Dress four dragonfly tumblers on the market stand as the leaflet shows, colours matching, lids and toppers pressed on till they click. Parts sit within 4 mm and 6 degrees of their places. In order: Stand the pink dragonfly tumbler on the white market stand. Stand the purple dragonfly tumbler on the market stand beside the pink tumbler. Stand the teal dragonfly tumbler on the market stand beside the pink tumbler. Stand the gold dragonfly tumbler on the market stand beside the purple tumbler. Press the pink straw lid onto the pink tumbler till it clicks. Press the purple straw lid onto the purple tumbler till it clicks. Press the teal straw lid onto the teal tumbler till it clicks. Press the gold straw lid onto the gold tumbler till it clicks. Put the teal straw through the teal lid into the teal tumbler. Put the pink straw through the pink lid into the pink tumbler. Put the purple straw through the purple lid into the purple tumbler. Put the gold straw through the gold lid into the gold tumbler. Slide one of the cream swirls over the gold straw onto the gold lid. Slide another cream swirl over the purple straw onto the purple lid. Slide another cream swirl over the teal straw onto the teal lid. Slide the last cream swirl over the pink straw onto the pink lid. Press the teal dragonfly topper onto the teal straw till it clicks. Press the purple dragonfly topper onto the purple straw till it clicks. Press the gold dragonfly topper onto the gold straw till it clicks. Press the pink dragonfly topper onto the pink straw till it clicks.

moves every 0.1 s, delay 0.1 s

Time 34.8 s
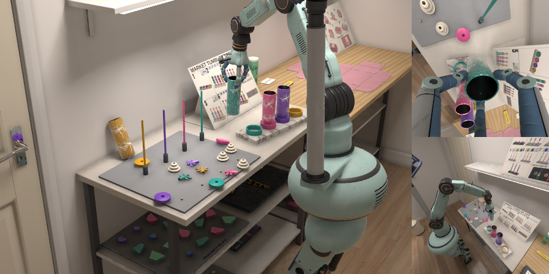C526 R532698792490599513488486598051t500466646i531517646m472516646e576595717

R549523493498510498500
R532522495498507498500
R515518498
R505511499
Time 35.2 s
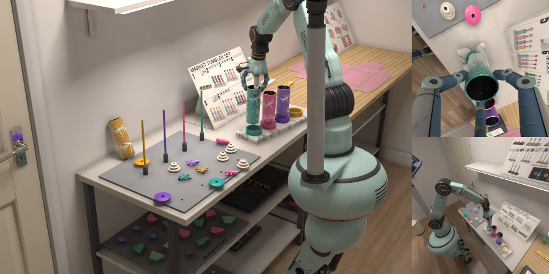C526 R554708790494599511503489599051t500466646i531517646m472516646e582593718

R502504499
hold
R500500500
hold
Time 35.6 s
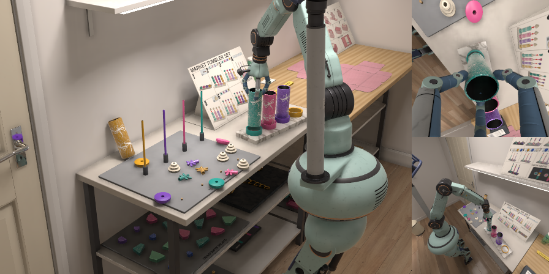C526 R555711790495599511503489599051t500466646i531517646m472516646e582594719

hold
R500503500
R501507499
R501510499
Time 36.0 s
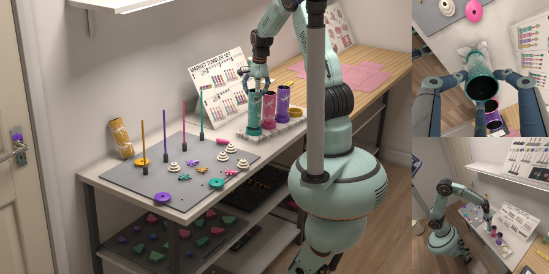C526 R555712790495599511503489599051t500466646i531517646m472516646e582594719

R500512500
R500513500
R500513500
R500511500
